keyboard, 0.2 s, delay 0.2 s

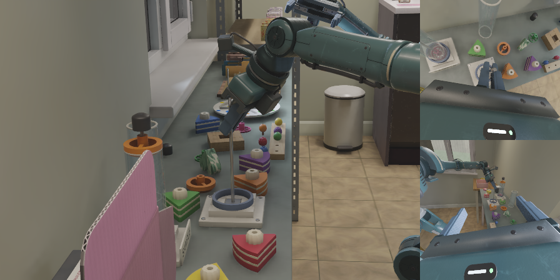R 248 179 1489, -32 7 -94, -91 -30 29, 110. L 21 310 996, -48 80 36, 59 -1 80, 6. Camera 483, -1 32 95, 100 4 0

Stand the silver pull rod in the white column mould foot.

L> z20
